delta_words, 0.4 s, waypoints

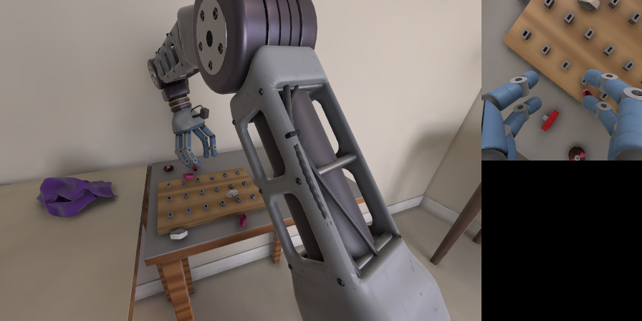R -118 272 528, 31 94 -16, -51 2 -86, 54, tips 18 -35 147, 18 35 147, -18 34 147, -18 -35 147. Base. Head -19 28. Camera 344, 0 47 88, 100 0 0

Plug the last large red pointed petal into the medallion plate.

R left 19 down 1 away 30 tipnear 3 ccw 36 tipright 18 open 1t500501500i500500500m500500500r500500500 B500500500
